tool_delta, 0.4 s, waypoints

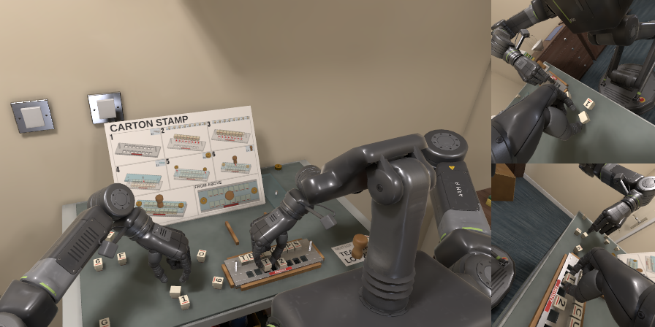R 72 673 661, -4 100 -1, -93 -4 -38, 6, tips 15 31 124, 16 60 125, 7 45 62, -10 43 56, -22 42 51. L -136 659 592, 4 100 1, -100 4 0, 13, tips 15 -27 125, 16 -66 125, 6 -44 74, -10 -40 66, -21 -39 59. Base. Camera 723, 2 52 85, 100 -4 0

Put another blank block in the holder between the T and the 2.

R499498500500500500494t501511497i502490497m500500500r500500500l501499501 L499498500500500500501t500501500i499499500m500500500r500500500l500500500 B500500500
